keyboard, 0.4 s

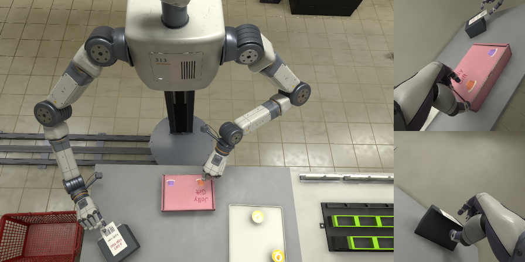R -332 1106 41, 52 50 -69, 30 -87 -40, 24, tips 15 20 124, 15 74 125, 6 43 74, -10 40 66, -21 39 60. L 85 1079 254, -8 99 -15, 46 17 87, 32, tips 15 -14 124, 15 -79 125, 6 -44 74, -10 -40 66, -22 -39 60. Base. Camera 1987, 3 92 38, 100 -4 0

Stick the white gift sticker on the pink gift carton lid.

R> d1 f1 s2 x1 L> r2
